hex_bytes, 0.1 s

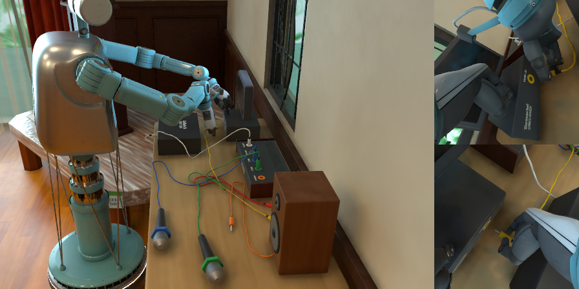R -7 832 1761, 17 76 62, 9 61 -78, 0, tips 18 36 105, 19 56 107, 6 45 62. L 56 769 1818, 36 93 0, -65 25 72, 0, tips 21 -44 80, 17 -48 125, 6 -44 75. Base. Camera 862, 0 46 89, 100 -1 0

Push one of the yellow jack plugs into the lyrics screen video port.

8437F97FF7EB79D84AFFF80080080080080080080080080080C80D832800800800FFF800800800800800800800800800800800800
